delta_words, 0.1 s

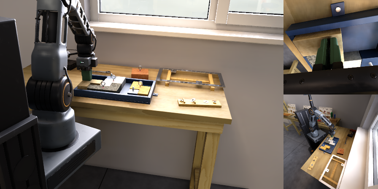R -233 435 1130, 1 100 0, 16 0 99, 4. Base. Camera 497, 2 41 91, 100 -4 0

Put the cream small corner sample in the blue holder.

R down 4 tipaway 0 close 4
